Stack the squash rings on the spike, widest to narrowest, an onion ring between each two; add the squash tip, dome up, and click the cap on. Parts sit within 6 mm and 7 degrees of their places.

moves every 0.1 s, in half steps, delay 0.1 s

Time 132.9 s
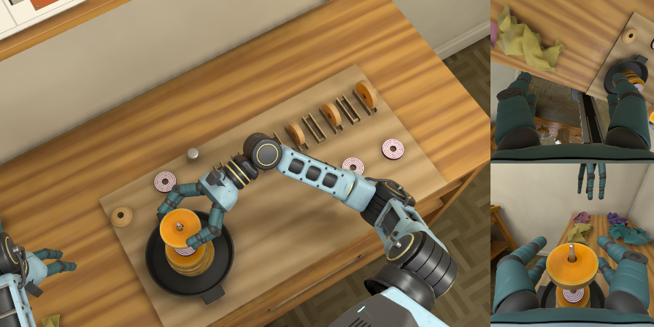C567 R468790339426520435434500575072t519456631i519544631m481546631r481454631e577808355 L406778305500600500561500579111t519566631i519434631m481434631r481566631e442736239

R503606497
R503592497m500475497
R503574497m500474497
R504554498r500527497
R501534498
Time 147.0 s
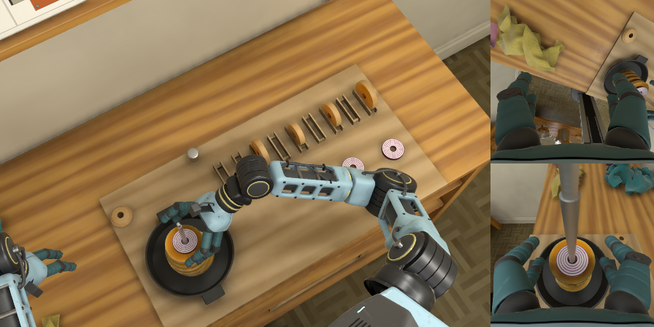C567 R468811338432560459448500586094t519445631i519555631m481553632r481446632e577803361 L406778305500600500561500579111t519566631i519434631m481434631r481566631e442736239

R562480535e560472519
R576474544e572464520
R589468555503500497500
R600466567505500494500
R607466578508500491500
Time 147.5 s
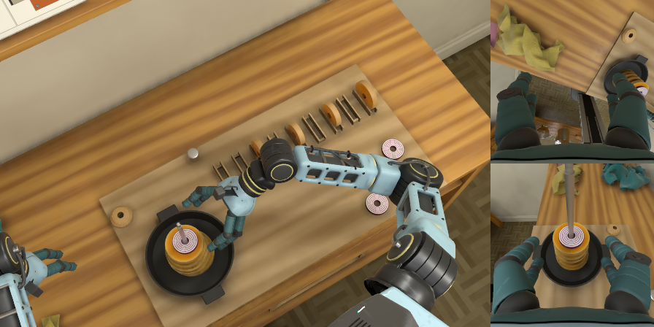C567 R481807347432561460449499586094t519445631i519555631m481555631r481445631e590797364 L406778305500600500561500579111t519566631i519434631m481434631r481566631e442736239

R612470588509500487500
R614472592513500482500
R614478595515500479500
R613482596519502477500
R611488598522502474500
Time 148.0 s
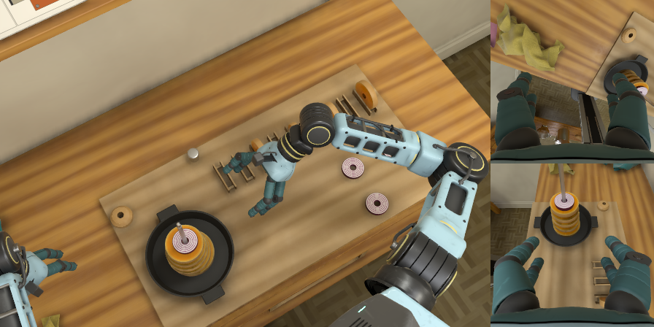C567 R502802365437570465450498586094t519445631i519555631m481555631r481445631e608783366 L406778305500600500561500579111t519566631i519434631m481434631r481566631e442736239

R610492599523502473500
R609498601523502470500
R610504602524502468500
R609510604526504467500
R609516604527504468500
